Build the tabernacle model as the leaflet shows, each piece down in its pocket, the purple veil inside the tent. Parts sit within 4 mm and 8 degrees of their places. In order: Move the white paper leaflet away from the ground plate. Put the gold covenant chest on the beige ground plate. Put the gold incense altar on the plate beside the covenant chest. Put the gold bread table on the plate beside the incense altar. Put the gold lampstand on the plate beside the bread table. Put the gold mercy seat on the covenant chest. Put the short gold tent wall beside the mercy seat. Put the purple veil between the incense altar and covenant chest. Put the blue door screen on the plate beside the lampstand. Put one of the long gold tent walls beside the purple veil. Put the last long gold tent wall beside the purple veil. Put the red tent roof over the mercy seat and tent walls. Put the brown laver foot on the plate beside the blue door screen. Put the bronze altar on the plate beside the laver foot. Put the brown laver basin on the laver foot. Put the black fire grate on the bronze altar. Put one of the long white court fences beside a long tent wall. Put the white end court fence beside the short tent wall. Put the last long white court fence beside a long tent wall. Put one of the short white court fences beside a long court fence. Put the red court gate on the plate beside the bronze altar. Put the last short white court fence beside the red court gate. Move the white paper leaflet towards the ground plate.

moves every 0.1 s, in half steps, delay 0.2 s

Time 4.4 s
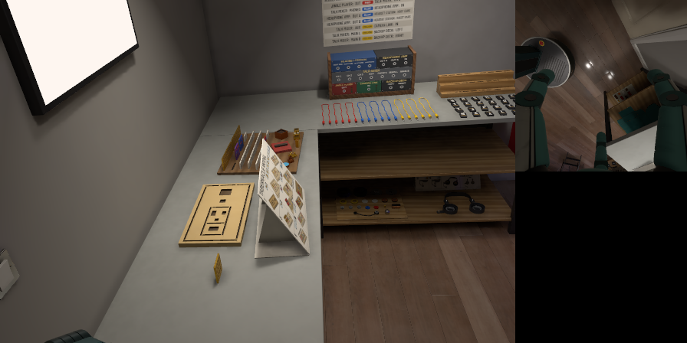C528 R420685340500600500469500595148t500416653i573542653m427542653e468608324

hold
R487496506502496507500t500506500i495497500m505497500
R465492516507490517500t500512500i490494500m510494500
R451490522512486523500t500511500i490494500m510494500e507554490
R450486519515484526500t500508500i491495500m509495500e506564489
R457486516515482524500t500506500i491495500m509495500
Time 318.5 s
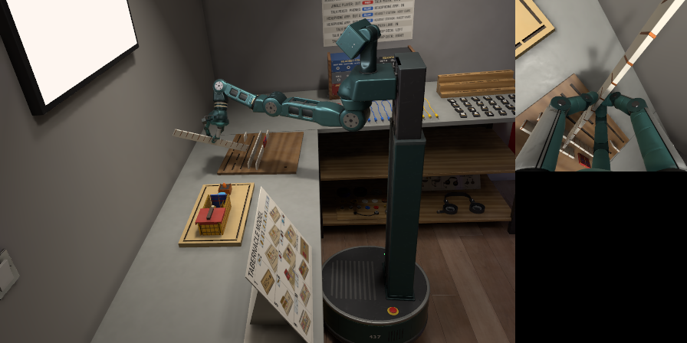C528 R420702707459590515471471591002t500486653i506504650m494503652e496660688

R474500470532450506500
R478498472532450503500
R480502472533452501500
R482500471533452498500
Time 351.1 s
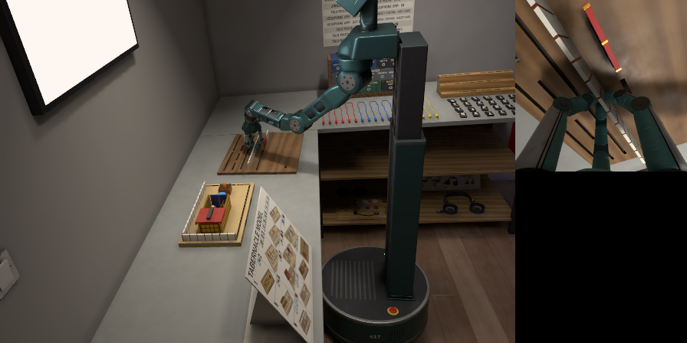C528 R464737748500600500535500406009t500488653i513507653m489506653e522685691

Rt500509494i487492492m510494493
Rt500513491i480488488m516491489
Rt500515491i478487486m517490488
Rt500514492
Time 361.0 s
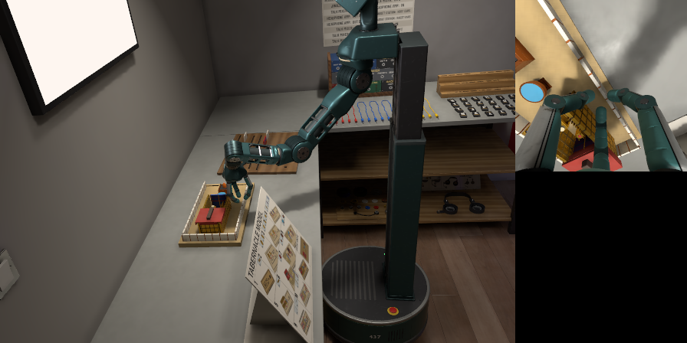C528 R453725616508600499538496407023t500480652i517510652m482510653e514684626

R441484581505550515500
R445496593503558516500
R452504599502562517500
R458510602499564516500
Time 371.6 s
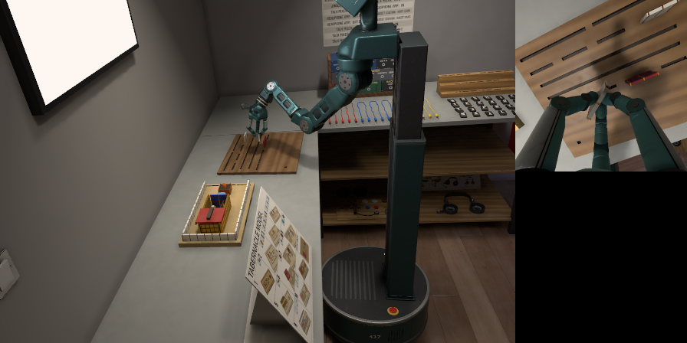C528 R470715737483598508586511550004t500486652i507504652m493504651e534689698

R474506395499462498500i495492496m504492496
R474506395498462501500i495492496m504492496
R477508396498460501500i495492496m504492496
R477510398500460500500i495492496m504492496
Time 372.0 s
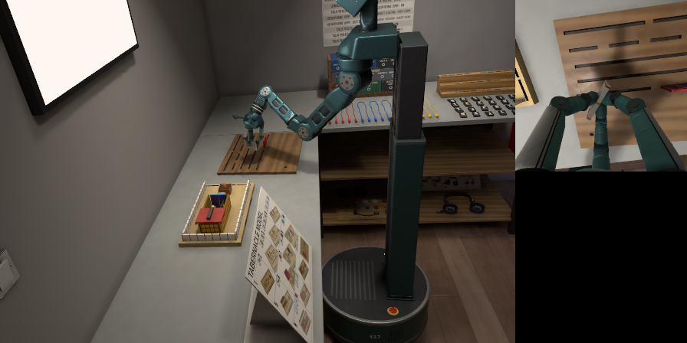C528 R464716714482598503568510572004t500486652i507504652m493504651e531693689

R476514399500462500500i495492496m504492496
R477516400501462502500t500511495i495492496m504492496
R477520402501462502500i495492496m504492496
R479526401501462502500i495492496m504492496
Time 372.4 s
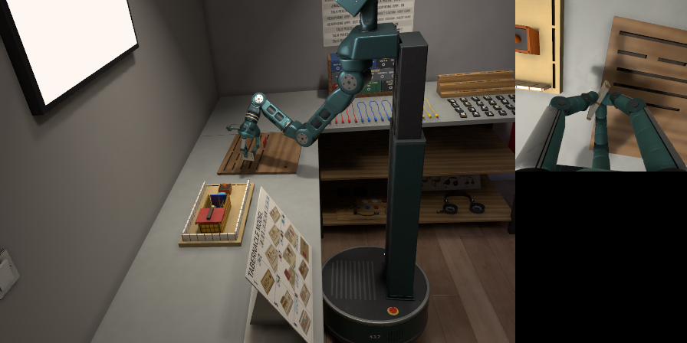C528 R459719691482598498545510589004t500486652i507504652m493504651e528696680

R480532408499462503500i495492496m504492496
R485536427499470503500i495492496m504492496
R488536448501480502500i495492496m504492496
R493528472500488500500i495492496m504492496
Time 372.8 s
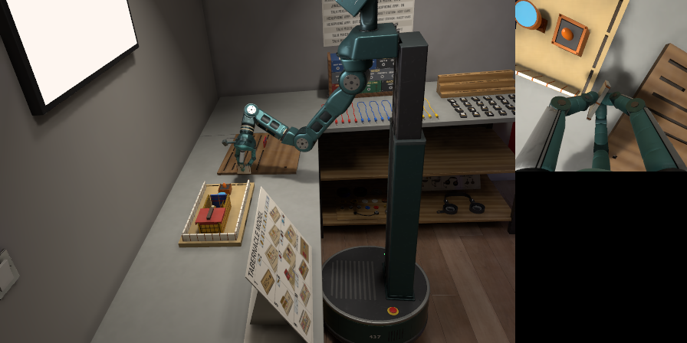C528 R455725671481598493518510598004t500486653i507504652m493504651e525697671

R497518490i495492496m504492496
R500510500i495492496m504492496
Ri495492496m504492496
Ri495492496m504492496
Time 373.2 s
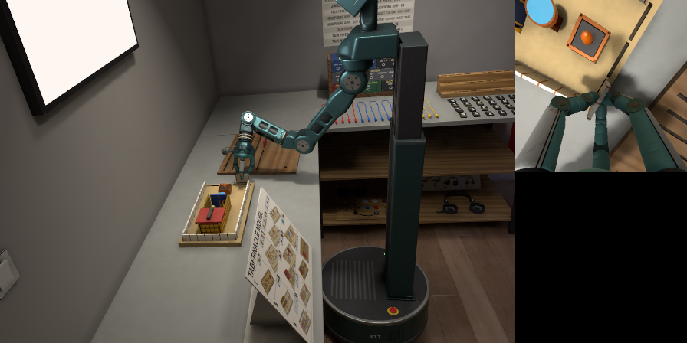C528 R454730665482598492510510599004t500486653i507504652m493504651e525697668

R500500500i495492496m504492497
Ri495492496m504492497
Ri495492496m504492496
Ri495492496m504492496
Ri495492496m504492496
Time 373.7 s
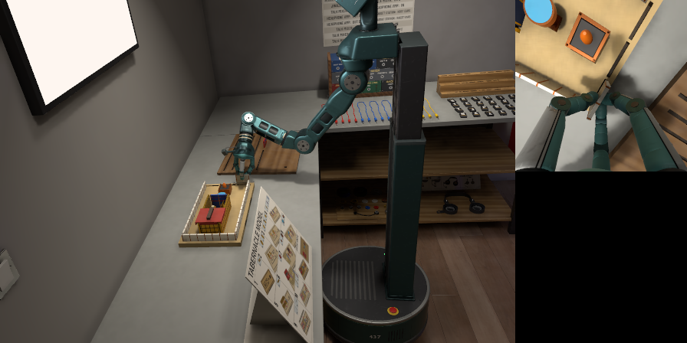C528 R454731665482598492511510599004t500486653i507504652m492504651e525698668

Ri495492496m504492496
Ri495492496m504492496
Ri495492496m504492496
Ri495492496m504492497
Ri495492496m504492497
R502504499i495492496m504492496
R501508497501498502500i495492496m504492496
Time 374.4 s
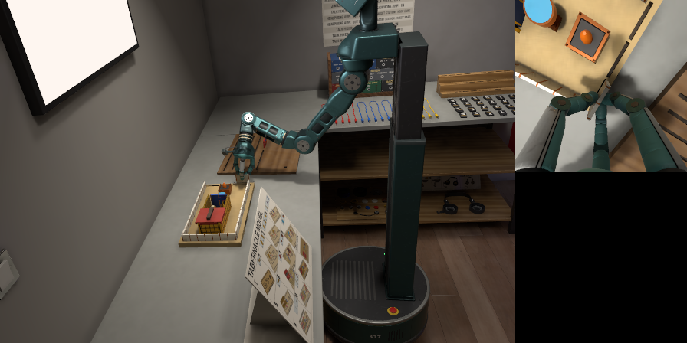C528 R454731665482598492511510599004t500486653i507504652m493504651e525698668

R499510498i495492496m504492496
R500510500i495492496m504492496
R500510500i495492496m504492496
R500510500i495492496m504492496
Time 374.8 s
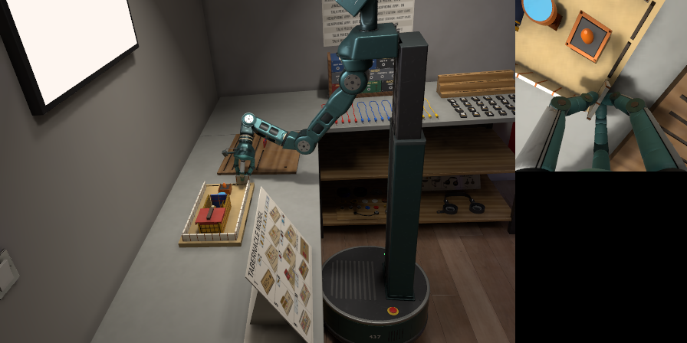C528 R454732665481598492510510599004t500486653i507504652m493504651e526698667

R500510500i495492496m504492496
R500510500i495492496m503492496
R500510500i495492496m503492496
R500510500i495492496m503492497
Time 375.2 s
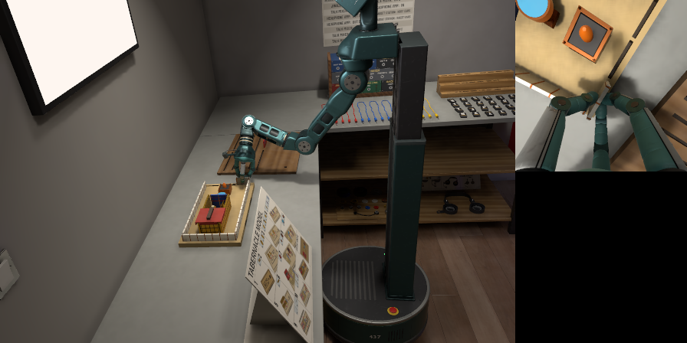C528 R454734665481598492510510599004t500486653i507504652m493504651e526699667

Rt501511494i495492496m504492497
Rt501511494i495492496m503492497
Ri495492496m503492497
Ri495492496m503492497
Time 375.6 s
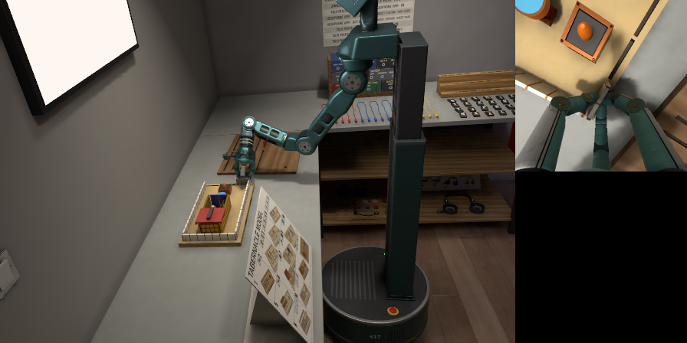C528 R454736665481598492510510599004t500486652i507504652m493504651e527699667

Rt500508496i496494497m503494497
Rt500503499i499498499m501498499
Rt500499500i501500500m499500500
Rt500499500i501501500m499501500
Rt500499500i502501500m498501500
Rt500498499i503501500m497502500
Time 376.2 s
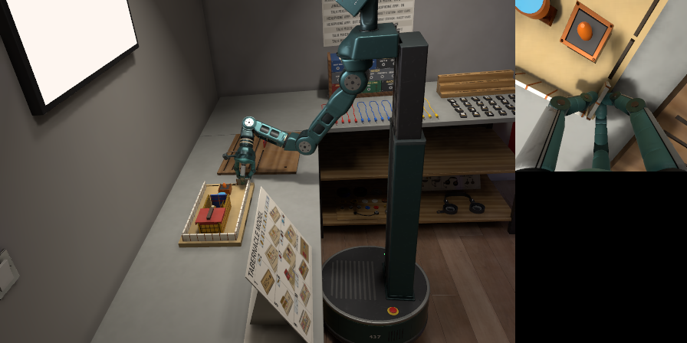C528 R454736665481598492510510599005t500485653i508504652m492505651e527699667

Rt500495499i507504500m493504500
R500500500t500494500i509505500m492505501
Rt500497500i507504500m494503501
Rt500501500
